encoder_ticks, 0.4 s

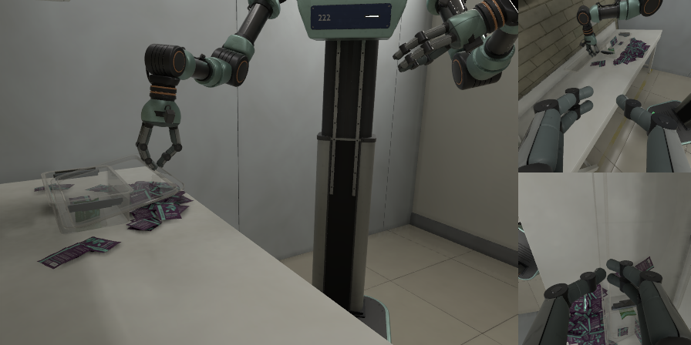R joints 29 18 69 11 -92 39, 584 -401 250, 10 -10 -99, 69 -71 14, 0, tips 0 -7 141, 12 11 147, -12 11 147. L joints 30 16 90 79 -106 7, 537 133 479, -2 -86 -51, -94 19 -28, 32, tips 0 25 145, 12 -24 146, -12 -24 147. Torso joints 919. Camera 1432 64 477, -94 -24 -26, -25 97 0
2374,2250,2834,2171,1001,2493,0,0,-7,141,12,11,147,-12,11,147,2390,2231,3074,2950,845,2129,32,0,25,145,12,-24,146,-12,-24,147,919

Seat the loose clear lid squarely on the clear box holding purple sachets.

2242,2357,2922,2243,1088,2492,0,0,8,133,12,-6,138,-12,-5,138,2390,2231,3074,2950,845,2129,32,0,25,146,12,-24,146,-12,-24,146,919
